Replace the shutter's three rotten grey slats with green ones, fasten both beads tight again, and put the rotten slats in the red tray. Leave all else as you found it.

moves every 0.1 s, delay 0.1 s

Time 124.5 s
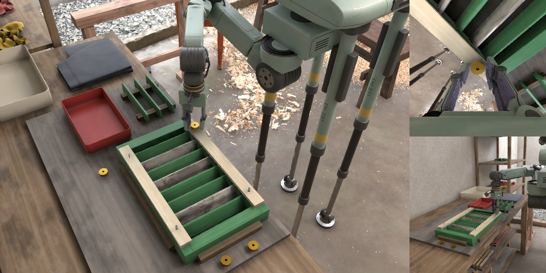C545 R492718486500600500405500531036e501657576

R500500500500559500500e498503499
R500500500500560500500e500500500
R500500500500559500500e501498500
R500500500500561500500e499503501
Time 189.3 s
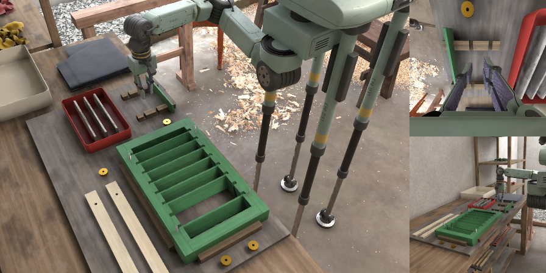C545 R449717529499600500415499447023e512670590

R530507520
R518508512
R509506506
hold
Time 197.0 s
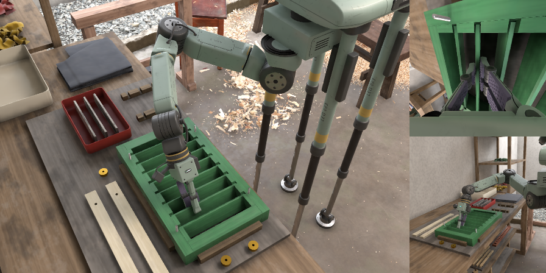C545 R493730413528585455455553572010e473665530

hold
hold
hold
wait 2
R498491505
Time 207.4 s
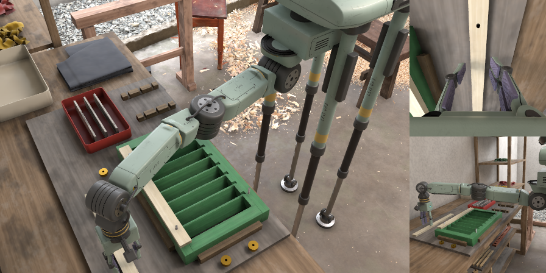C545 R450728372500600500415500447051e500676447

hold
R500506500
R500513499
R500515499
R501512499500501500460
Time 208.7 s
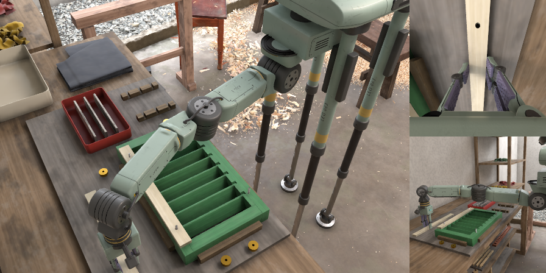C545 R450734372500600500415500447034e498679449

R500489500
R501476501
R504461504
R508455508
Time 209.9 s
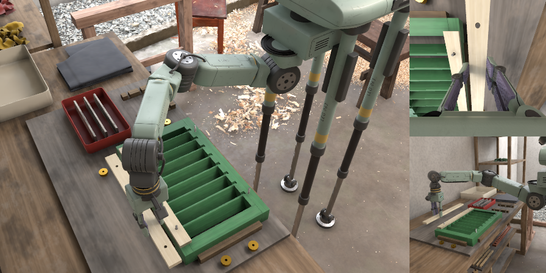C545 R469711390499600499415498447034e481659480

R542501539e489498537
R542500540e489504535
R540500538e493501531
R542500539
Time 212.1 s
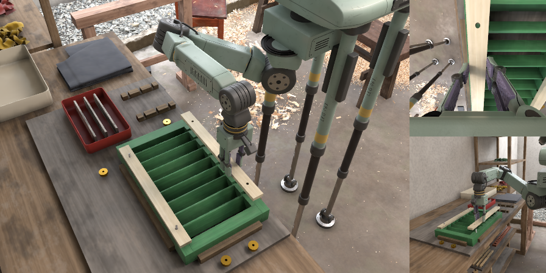C545 R520713438500600500415500447034e474657516

R502507501
R500507500
R500508500
R500510500
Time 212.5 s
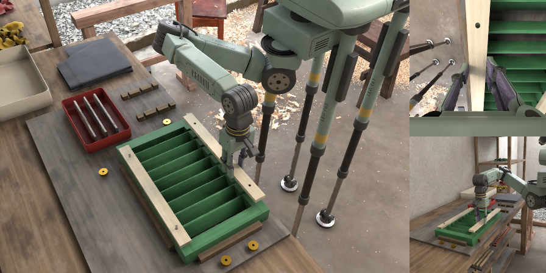C545 R522716438500600500415500447034e474657515

R500511500
R500511500
R500510500
R500507500
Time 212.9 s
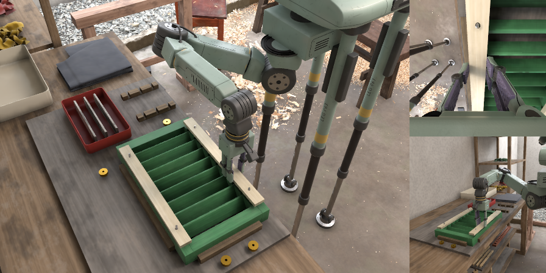C545 R522721438500600500415500447034e473659515

R500504500
hold
hold
R500501500500500500517
hold
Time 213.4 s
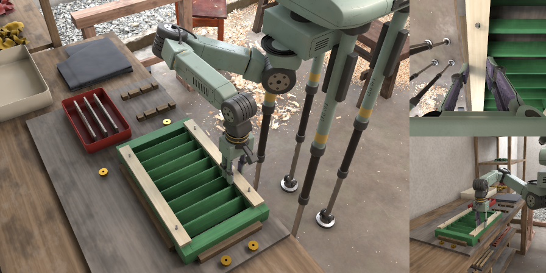C545 R522722438500600500415500447034e473660515

hold
hold
hold
hold
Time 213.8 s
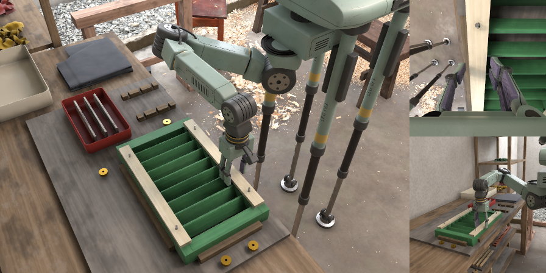C545 R522723438500600500415500447051e473660515

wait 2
R500491500500501500500
R499482502500503500500
R494480509500504500500
R487482517500505500488
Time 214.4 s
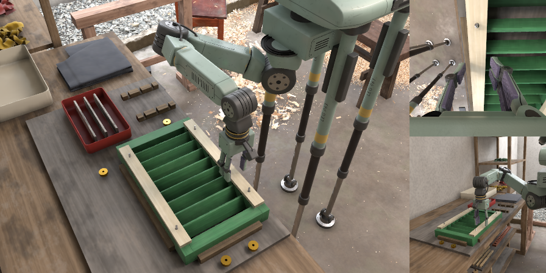C545 R521718439500600500414500450051e474658515

R478488528500506500500
R470492537500507500500
R468496540500507500500
R468499541501506500500
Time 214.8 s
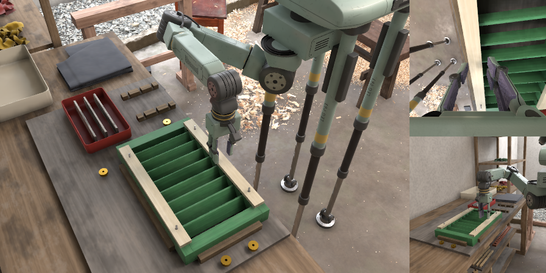C545 R511713452500600499409500458039e475659532

R468500541501506500500
R468500541501506500500
R468500541501506500500
R468501540500506500500e526507544
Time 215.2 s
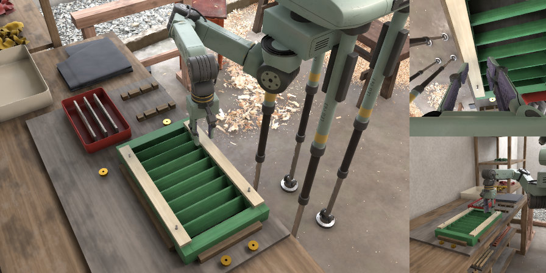C545 R499713467500600500406500465039e482665556

R466501541500507501500e532497543
R467500540501506501500e529500536
R467500541501506500500e527505531
R468502541501507500500e531495529
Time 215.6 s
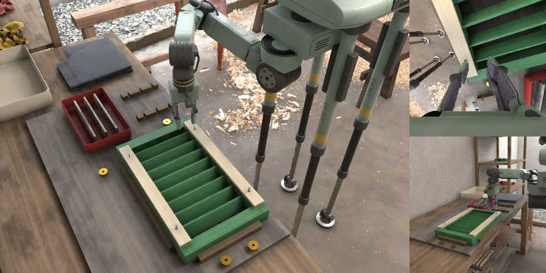C545 R483713487500600500403500475039e494667574

R469507540501507501500e529494524
R470514538501508501500e523503520
R476525530500508500500e514514514
R484531520500507500500
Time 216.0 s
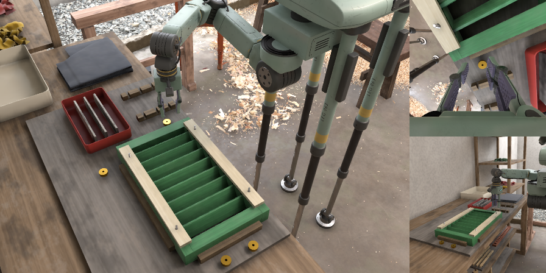C545 R469717504500600500401500487039e505668585

R492528509500506501500
R497521503501504501500
R500510500
hold
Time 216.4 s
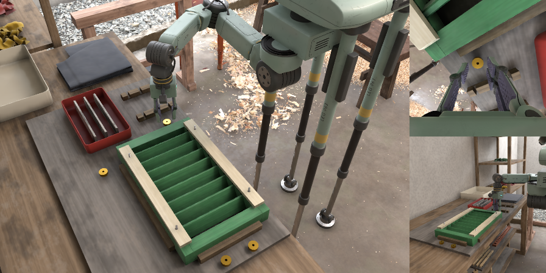C545 R466728508500600500400500494039e508673588

hold
hold
hold
R500507499
R500513499499500500500
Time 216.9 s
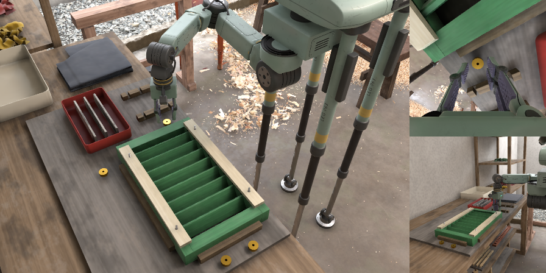C545 R466728508500600500400500494039e508674588

R500514499
R500511500500500499462
R501507500
R500503500500500500500
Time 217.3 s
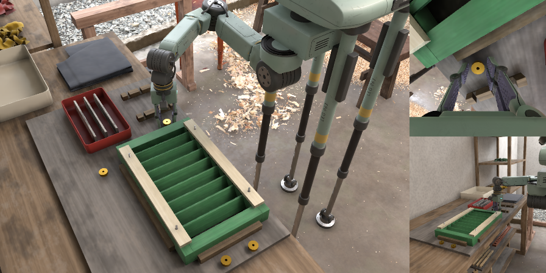C545 R466733507500600500400500494038e507676588

hold
hold
hold
R500491500
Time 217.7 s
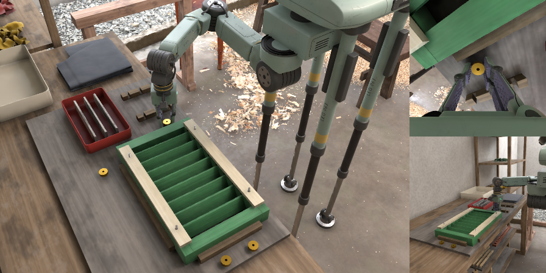C545 R466734507500600500400500494026e507677588

R500481500500498500500
R500477500500488500500
R501479499500475500500
R502477498500462500500
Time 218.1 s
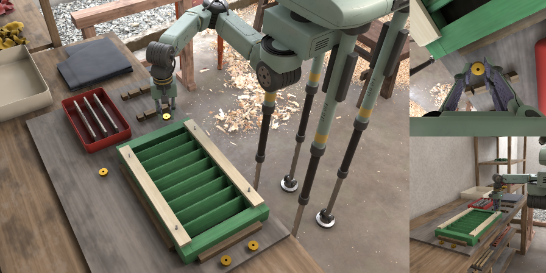C545 R466727507500600500402500481026e507674588

R502472497500452500500e498491497
R505471495500448500500e499484496
R507473494500447500500e502476495
R510476491500446500500e500483496
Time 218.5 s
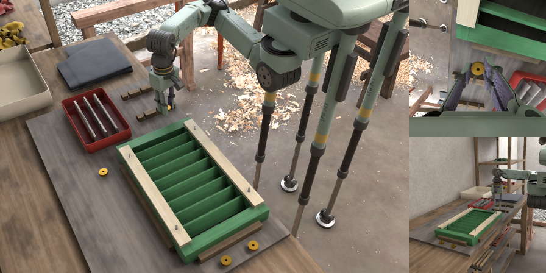C545 R468715506500600500438500422026e507670586

R512479489500448500500e499484494
R516483485500447500500e495490493
R520487483500448500500e493492491
R526492478500446499500e490494490
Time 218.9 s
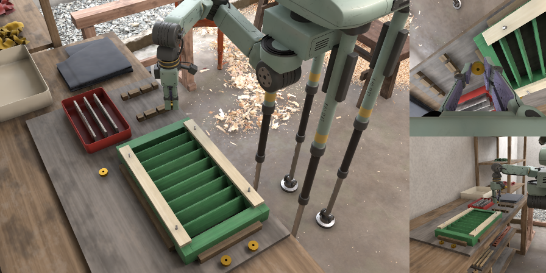C545 R474707500500600500511500401026e506663584

R529497475500447499500e483502487
R530500473500449500500e477510484
R527500475500455500500e475512481
R521500482500466500500e481509484
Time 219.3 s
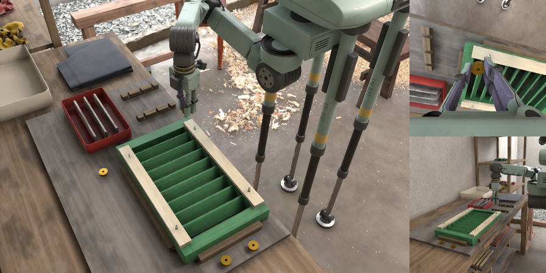C545 R486705490500600500577500437026e500664578

R513500489500478499500
R506500495500489499500
R502500498
hold
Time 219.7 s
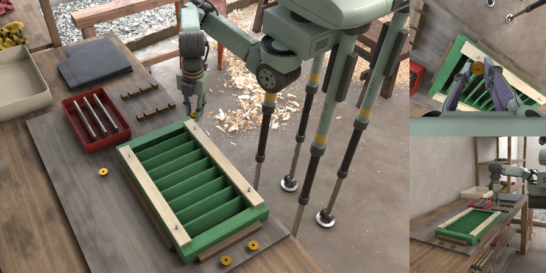C545 R491705486500600500592500461026e493666573

hold
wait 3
R500507502
R501515504
R501520504
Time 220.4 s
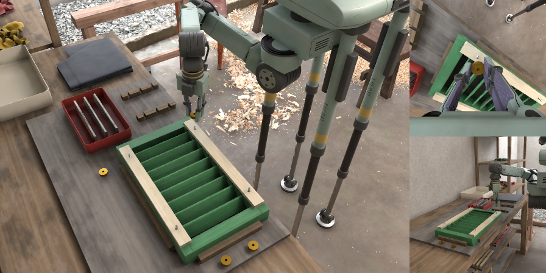C545 R491706486500600500592500460026e493667573

R500519501
R500515500
R500510500
R500508500
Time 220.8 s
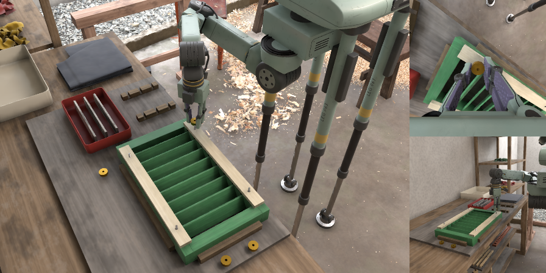C545 R492714487500600500592500460026e494672575

R500506500
R500504500
hold
hold
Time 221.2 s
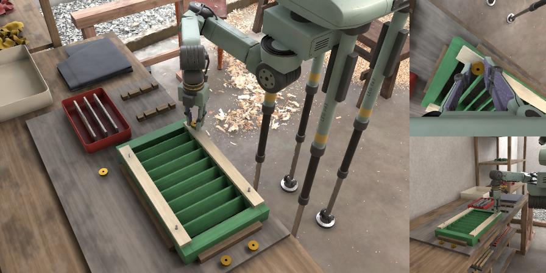C545 R492717487500600500592500460026e493673575

hold
R500503500
R500505500500504500500
R500504500500525500500e505489503
R500501500500547500500e510476504
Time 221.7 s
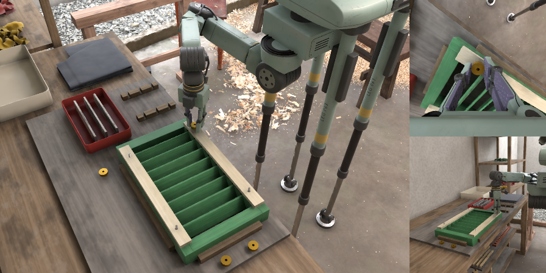C545 R492718487500600500591500458026e494674575

R500501500500558500500
R499501500500560501500
R499501500500562501500e515468501
R499501500500562501500e510478500
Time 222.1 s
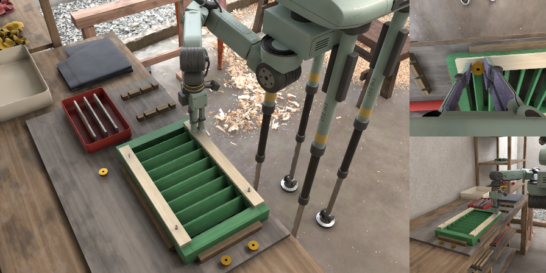C545 R492718487500600500536500407026e498663577

R499501501500562500500e506488498
R499501501500561500500e502497500
R498501501501560501500e499500499
R498501501501560501500e499499498
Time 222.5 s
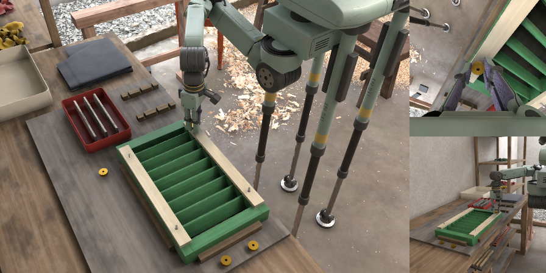C545 R492718487500600500448500415026e501657577

R498501501501561500500e499500499
R499501502501561500500e500499500
R499501502501561500500e500499500
R499501502501561500500e500500500
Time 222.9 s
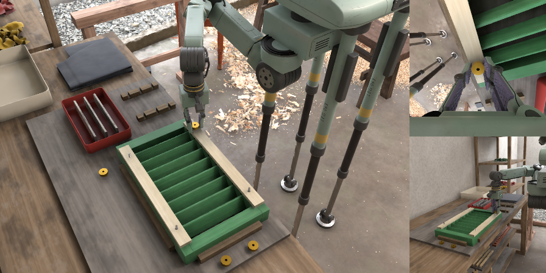C545 R492718486500600500401500486026e501657576

R499501502501560500500e501499500
R499501502501560500500e500501500
R500501502501561500500e500500500
R500501502501562500500e501498500
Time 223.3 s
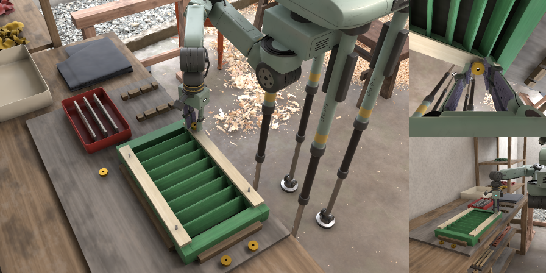C545 R492718486500600500427500569025e501657577

R500501502501562500500e499502500
R500501502501561499500e500499500
R500501502501560499500e501497500
R501501502501560500500e499502500
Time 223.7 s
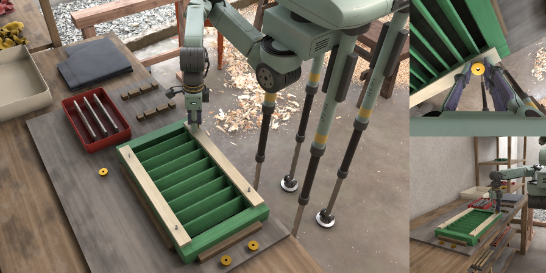C545 R491718486500600500510500599026e501656577

R501501502501560500500e502496500
R501501501501558500500
R501501501501536500500
hold
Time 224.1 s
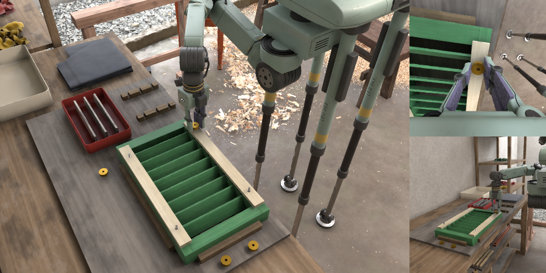C545 R491718487500600500583500556025e503653576

R500501501500502499500
hold
R501501501501496500510
R501501501501475500500
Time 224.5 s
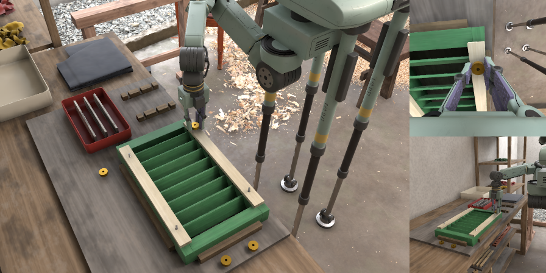C545 R491718487500600499589500546025e504651576

R500501500500453499500e486528502
R499500499500443499500
R500500499500441500500
R501500500500440500500
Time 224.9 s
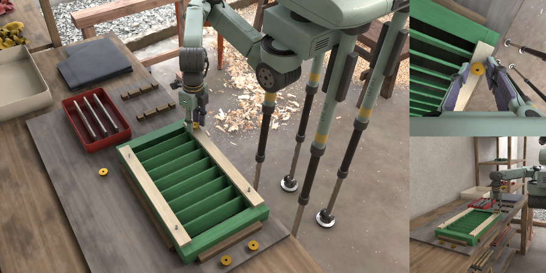C545 R491719487501600500550500587036e499660577

R500500500500440500500e487530497
R500500500500440500500e491521497
R500500500500441500500e496509498
R500500500500441500500e501496500
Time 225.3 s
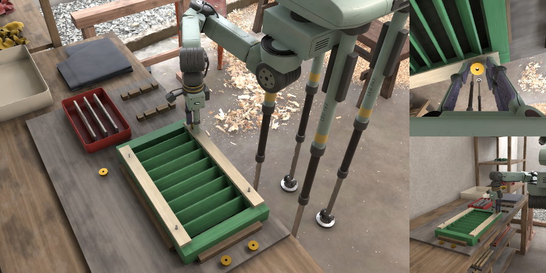C545 R491719487501600500463500593036e494672576

R500500500500441500500e499501499
R500500500500441500500e500499500
R500500500500440500500e500500500
R500500500500440500500e501497500
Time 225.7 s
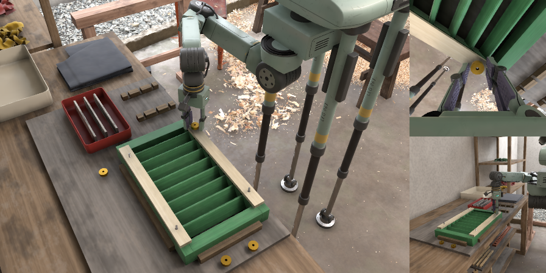C545 R492719487500600500405500531036e494672576

R500500500500440500500e500501500
R500500500500440500500e500501500
R500500500500439500500e501499501
R500500500500440500500e500501500
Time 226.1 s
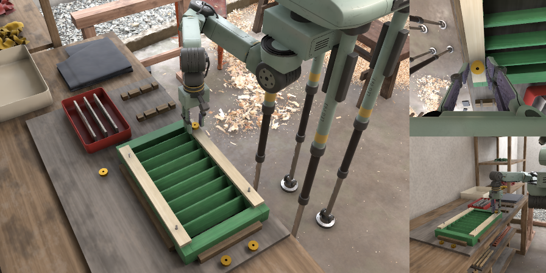C545 R491719487500600500416500446036e494672576

R500500500500441499500e501497500
R500500499500439499500e498503499
R500499500500440500500e500500500
R500500500500440500500e499503500
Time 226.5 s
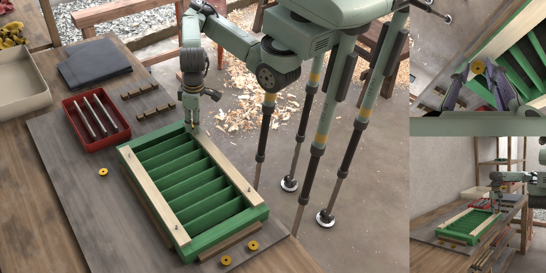C545 R491718487500600500489500401036e494672576

R500500500500439500500e501497500
R500500500500440500500
R500500500500444500465e493517496
R500500499500462500500
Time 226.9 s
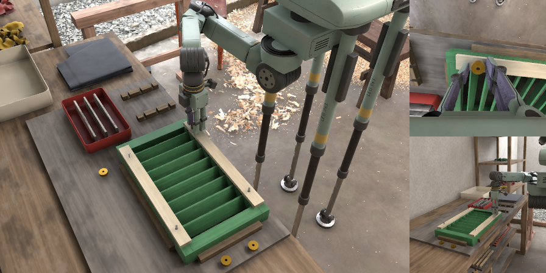C545 R492718487500600500571500429036e494673576

hold
R500500500500518500500
R500500501500545500500
R500500501500558500500
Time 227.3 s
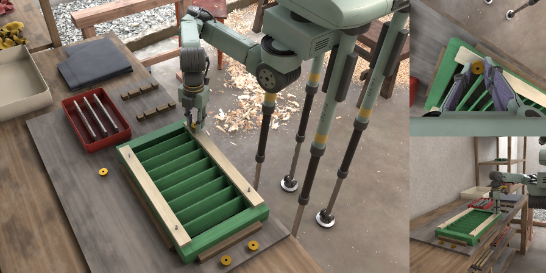C545 R492718486500600500585500447026e493676575

R500500500500562500500e513468504
R500500500500562500500
R500500500500560500500
R500500500501560500500
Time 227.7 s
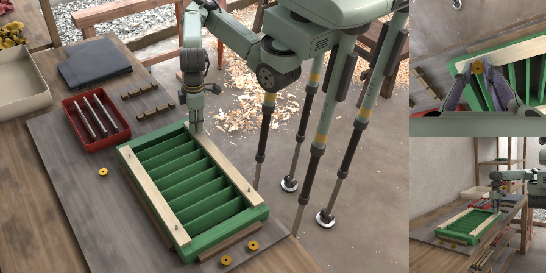C545 R491718487500600500513500401026e498664577

R500500500501560500500e506485499
R500500500500560500500e499502499
R500500500501561500500e500497499
R500500499501560500500e499497498
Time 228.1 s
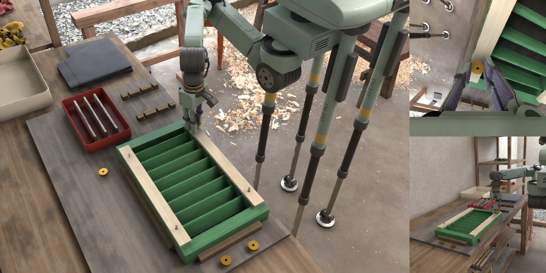C545 R492718487500600500430500428026e501657577

R500500499501562500500e497502499
R500500499500561500500e500498499
R499500499500560500500e500498499
R499500499500561500500e498502499
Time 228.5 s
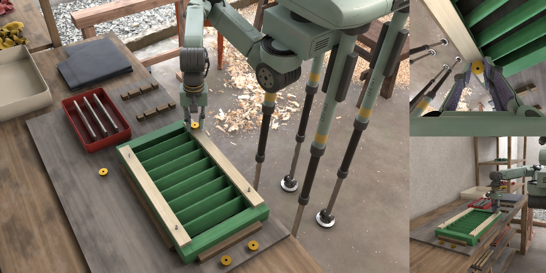C545 R492719487500600500400500509026e501657576

R499500499500561500500e500500501
R499500499500560501500e500500500
R499500499500562501500e500500500
R499500500500560500500e500500499
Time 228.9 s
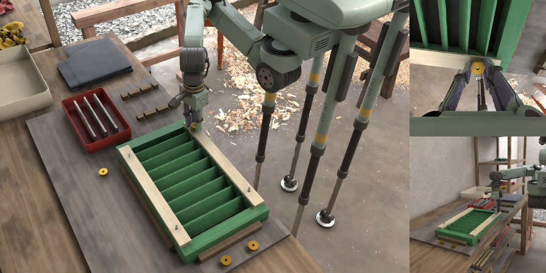C545 R492719487500600500446500584026e501657576

R499500500500562500500e500500499
R499500500501560500500e500498499
R499500500501561500500e498501498
R499500500501561500500
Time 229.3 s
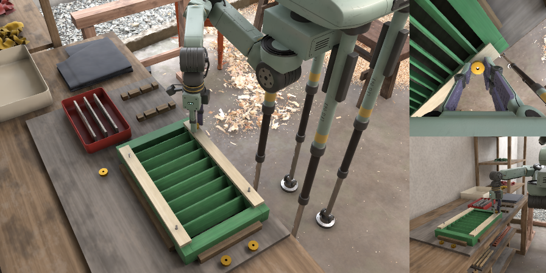C545 R492719487501600500521500598026e501656576

R499500500501556500500e502494499
R499500500501535500500e498502500
R499500500501513500500
hold
